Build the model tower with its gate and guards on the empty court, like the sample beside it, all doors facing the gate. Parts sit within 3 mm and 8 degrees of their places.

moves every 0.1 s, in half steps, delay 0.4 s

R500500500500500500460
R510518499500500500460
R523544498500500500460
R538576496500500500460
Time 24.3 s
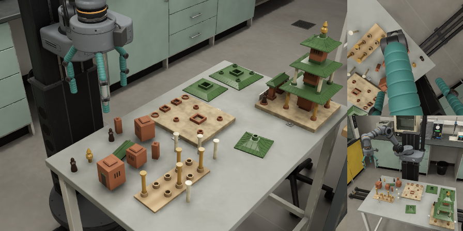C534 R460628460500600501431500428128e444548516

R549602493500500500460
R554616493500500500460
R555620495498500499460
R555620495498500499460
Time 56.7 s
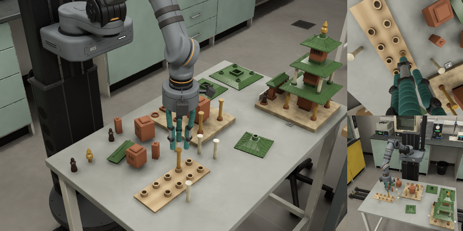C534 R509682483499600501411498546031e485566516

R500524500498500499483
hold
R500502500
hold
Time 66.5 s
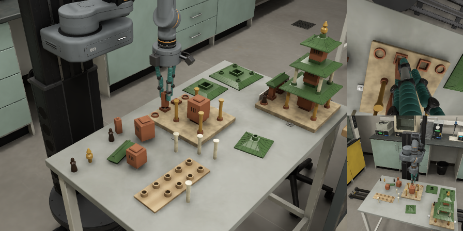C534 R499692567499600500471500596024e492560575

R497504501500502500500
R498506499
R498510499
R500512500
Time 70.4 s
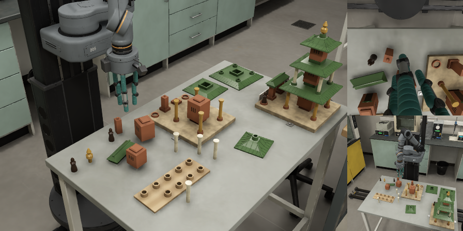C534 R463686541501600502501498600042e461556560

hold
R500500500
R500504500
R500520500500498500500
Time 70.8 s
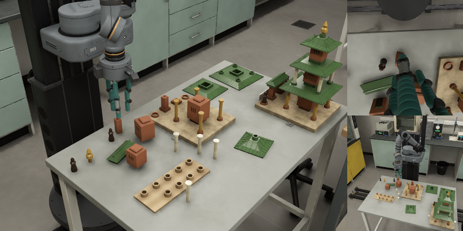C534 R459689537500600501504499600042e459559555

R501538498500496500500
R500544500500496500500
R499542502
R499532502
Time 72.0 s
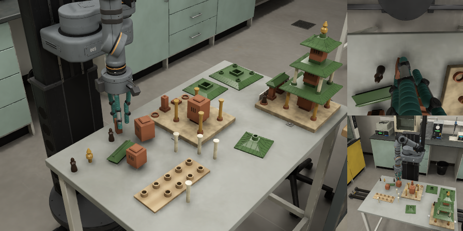C534 R459701537500600500502500600026e459569547

R502480504
R513464513
R528448522500496500500
R553434540502492501500
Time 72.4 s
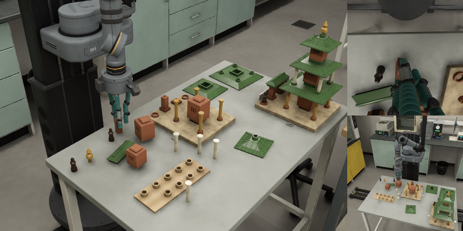C534 R459701537500600500502500600024e459569547

R573430557503488499500e541444592
R584434569501484498500e535454614
R592444576501484498500e534466608
R595456578501484498500e536474589
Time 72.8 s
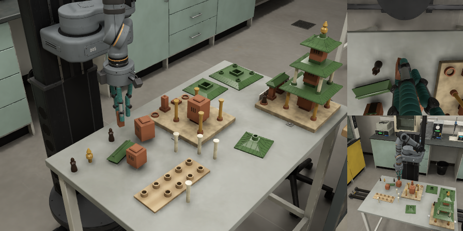C534 R462693540500600500500500600024e461562554

R600470577501482498500e538486576
R602492578503482499500e542504562
R598514578503484499500e552518542
R584544569501486498500e566534523
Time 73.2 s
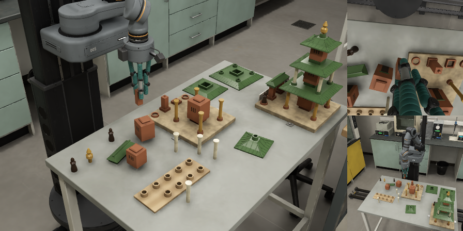C534 R479679554500600500490500599024e469551576

R568570554502488497500
R542574531502492497500
R520562513
R507534504499498497500
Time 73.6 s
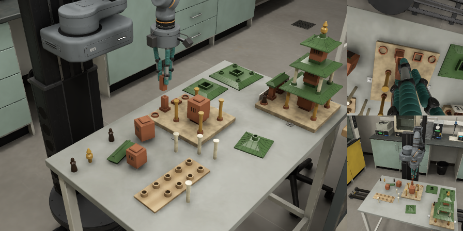C534 R500677571498600500477500597024e479551590

R500512500
hold
R500500500
R500500500
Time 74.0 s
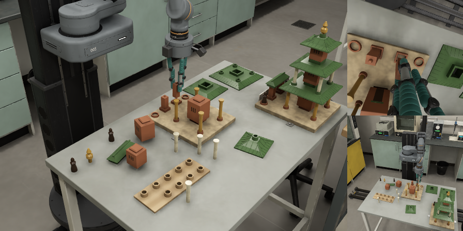C534 R509691579499600501472499596024e492562590

R500504500
R497510501500502500500
R499512502
R500510500
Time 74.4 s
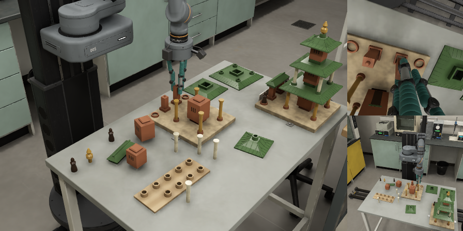C534 R509692579500600500471500596024e493563590

R501510498
R498512499
R500512500
R500510500
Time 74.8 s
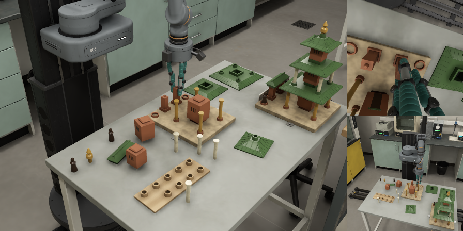C534 R509694579500600500472500596024e493564589

hold
hold
R500502500500500500518
hold
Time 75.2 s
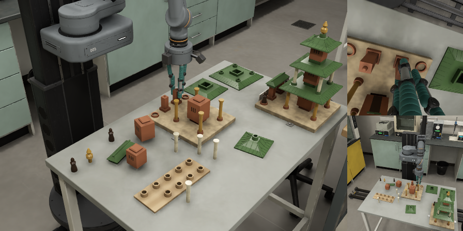C534 R509697579500600500472500596024e495566588

hold
hold
hold
hold
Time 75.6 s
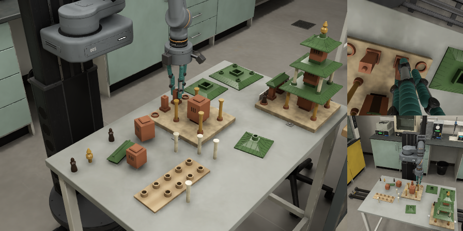C534 R509697579500600500472500596028e495566588

R500496500
R500484500
R500470500
R499458502
R493454496500498500488
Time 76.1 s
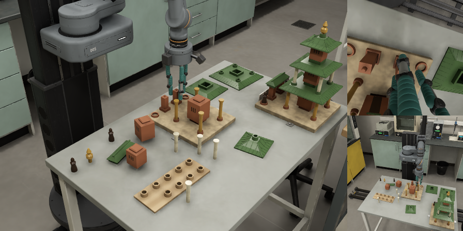C534 R509697579500600500472500596042e495567588

R478454479
R457458459502496501500
R434466435501492503500
R416476419499490502500
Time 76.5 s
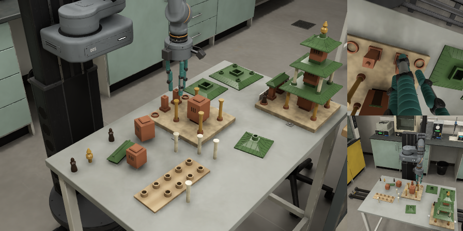C534 R509691579500600500472500596042e492562590

R408486414500488500500e441486444
R406496413502486501500
R405504414501484503500
R406512413498484503500
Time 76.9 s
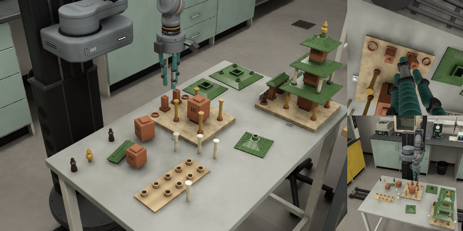C534 R500682570500600500468500595030e483554587

R407520411498484503500
R408526414499486502500
R409534415499488502500
R418540423499490502500
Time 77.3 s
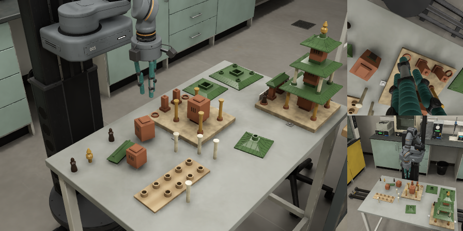C534 R481680552501600501458499591030e471552572

R439540443499494502500
R461534464499496502500
R482518484
hold
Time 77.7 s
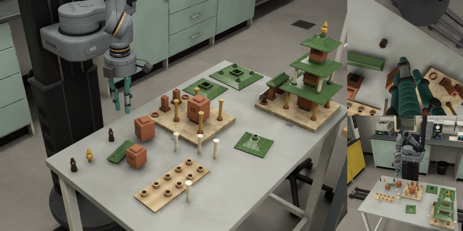C534 R461686533500600501449499586030e460557555

R500500500
hold
R500506500
R500522500497502501500
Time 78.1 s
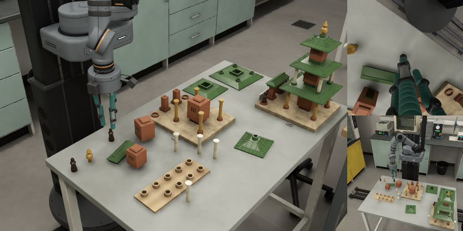C534 R452693524500600502446499584030e454563544

R500536500
R501540503
R500538500
R500530500
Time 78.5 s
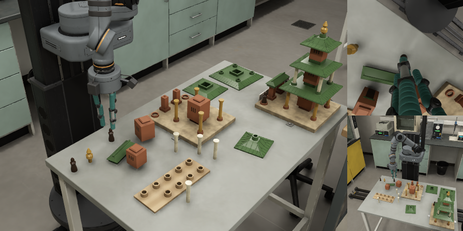C534 R452693524500600501446499584030e454564544

R500520500500500500483
R500510500
hold
hold
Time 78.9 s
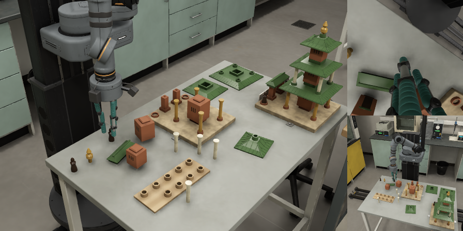C534 R452701524500600500447500585030e454570540

hold
hold
R500498500500500500496
R500490500e500494514
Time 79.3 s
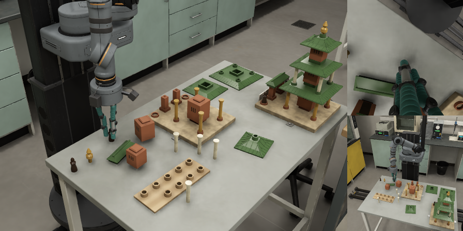C534 R452704524500600500447499585017e454573539

R502478501500498500500e503482518
R509456508500496500500e510460530
R524438522500494500500
R552432545500488500500
R579440566500484500500
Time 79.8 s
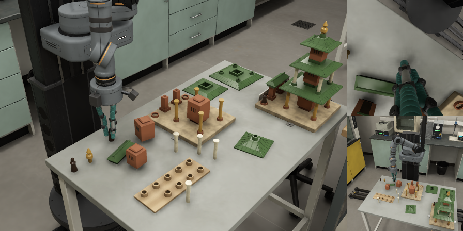C534 R452703524500600500447500585016e454572540

R596466581502480501500
R602494585503478499500
R599522583503480499500
R589540577501484498500
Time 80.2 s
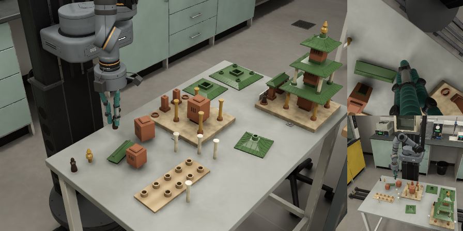C534 R457691529500600499442500582016e458562550

R568548557501488498500
R542544535
R518526516
R504508505
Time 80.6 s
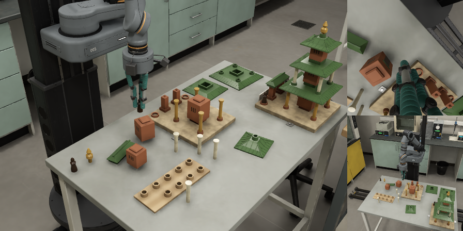C534 R478688547498600500431499572016e473558564

hold
R500502500
hold
R500502500e498504503
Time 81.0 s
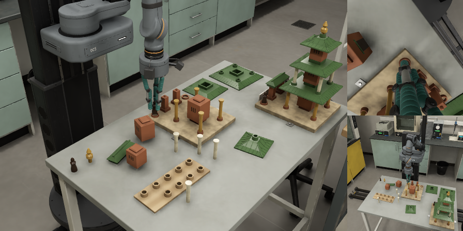C534 R488697556499600500427499568016e482565567

R499504502501500498500e493506500
R499508502e494508499
R500510500
R503512499
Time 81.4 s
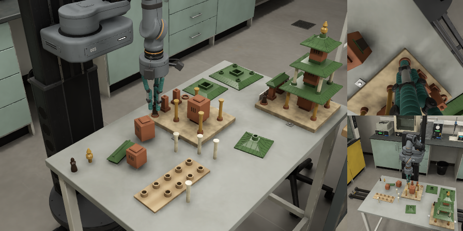C534 R488697556499600500427499568016e482565567

R502512501
hold
R500500500
hold
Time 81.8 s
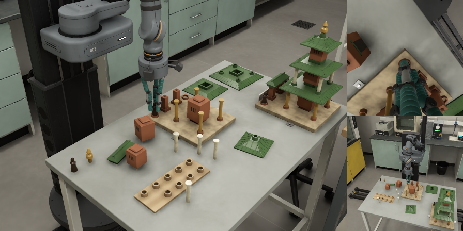C534 R488698556500600501427499568016e481567567

hold
hold
hold
hold
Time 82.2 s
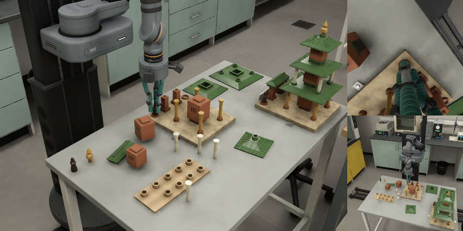C534 R488700556500600500427500568016e482568566

R500500500500500500513
hold
hold
hold
R500498500
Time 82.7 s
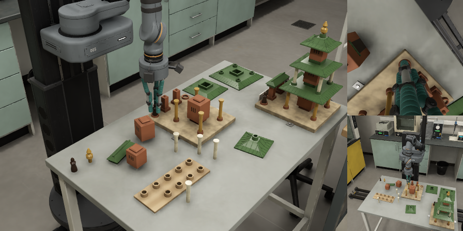C534 R488700556500600501427499568016e482568566

R500488500
R500474500
R500464500
R498458499
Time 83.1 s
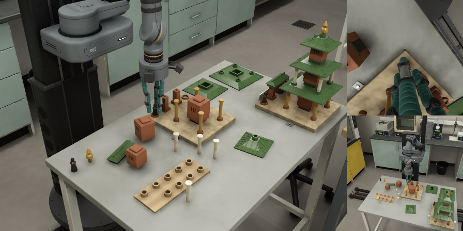C534 R488700556500600501427499568029e482568566

R487452487
R472448469500500500500
R449456442
R429472420
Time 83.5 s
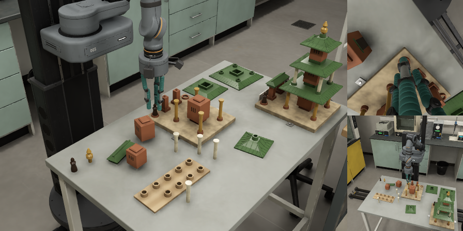C534 R488695556500600500427500568029e480564569

R417486406
R415496402
R416502405e453516440
R416506407499498502500
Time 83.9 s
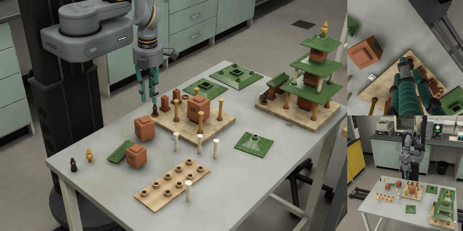C534 R482684549500600500427500568029e473555570

R416510407
R416512405
R417516406
R416518407
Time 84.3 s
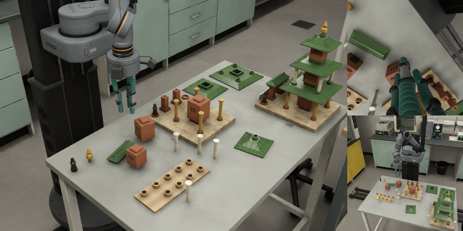C534 R464682528501600501427500568029e462557556

R418520409
R421524411
R439528428e462546448
R458526450
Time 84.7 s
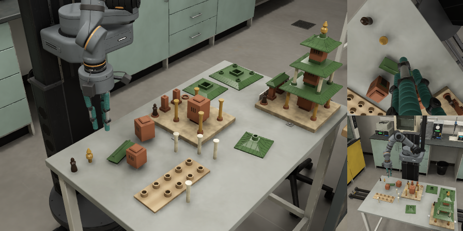C534 R446685507501600501426500568029e452563540

R480516476
hold
hold
hold
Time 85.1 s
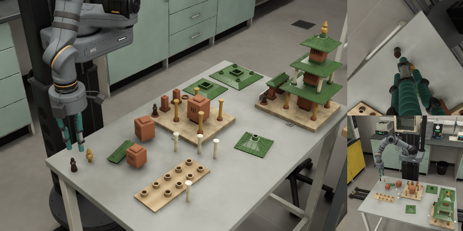C534 R430690489501600502426500568029e442572525

hold
R500500500
R499508502
R499526502
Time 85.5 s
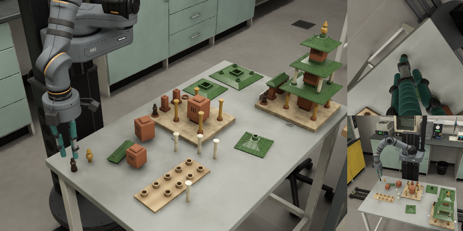C534 R428692486501600500426500568029e440575523

R499538502502500501500
R498542499
R498538499
R500530500
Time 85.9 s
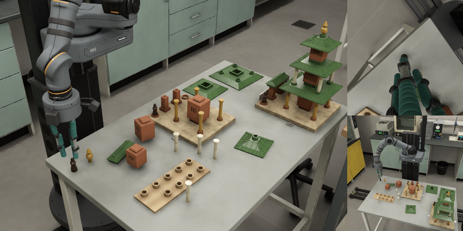C534 R427693486500600500426500568029e440575523

R502518501498500499483
hold
hold
R500500500
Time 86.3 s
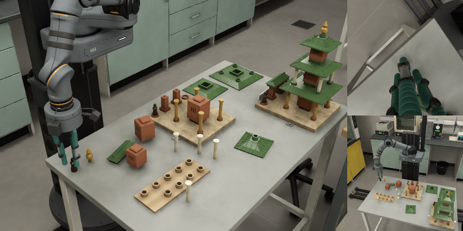C534 R427702486500600501426499568029e439581519

hold
hold
R500498500
R500490500
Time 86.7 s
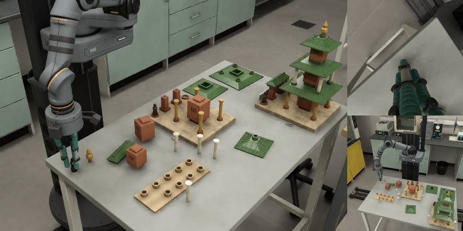C534 R427704486501600501426500568017e439583519

R501474503
R506452509
R518430521
R537412539
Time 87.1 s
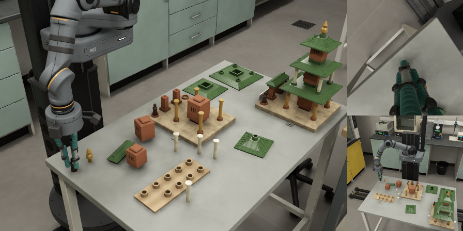C534 R427704486500600501426500568016e439582519

R553406559
R564414571
R569424579
R573432583
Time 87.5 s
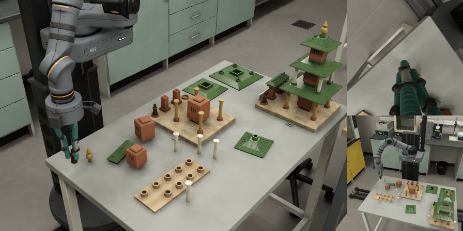C534 R429694488500600500426500568016e441574524

R578442587
R581450589
R584458593e537470596
R585466594
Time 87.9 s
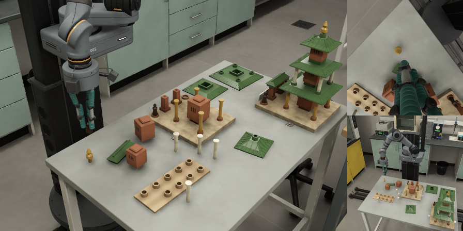C534 R442675503500600499426501568016e451558542

R586472596
R588480597
R587490595
R589498596
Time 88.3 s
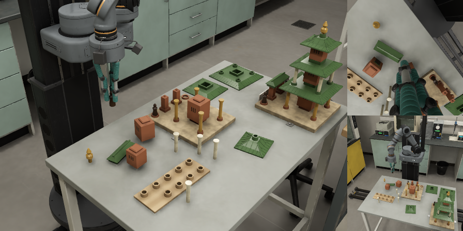C534 R459663522500600500426500568016e460548564

R588508597
R589518596
R587530595
R584542593
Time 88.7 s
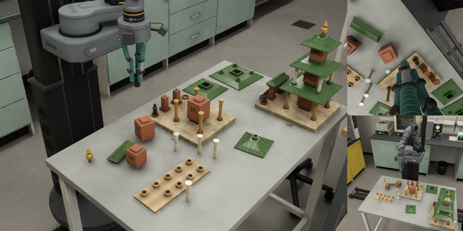C534 R477659543499600500426500568016e465543583

R580554588e551532525
R575570580
R565586569
R553602555
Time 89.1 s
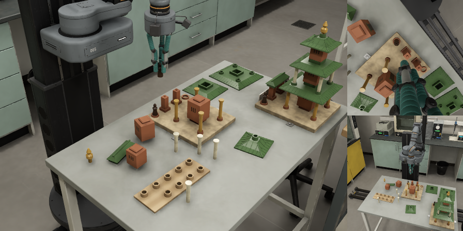C534 R495662564499600500426499568016e471544593

R538602538
R521586523
R508558510
R502528501
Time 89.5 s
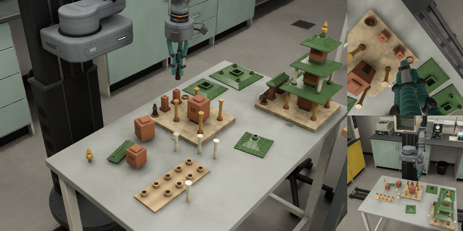C534 R510677581498600500426499568016e485553597

R501508498
hold
hold
R501502498
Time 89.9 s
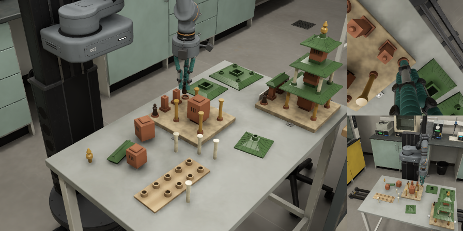C534 R516695587499600500426499568016e497566596

R504504498
R506508499502500501500
R503510499
R501510498
R501510498
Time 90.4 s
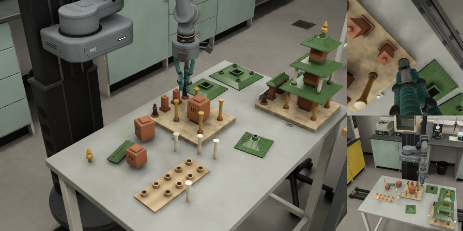C534 R516696587500600500426500568016e497567596

R500512500
hold
R500500500
hold
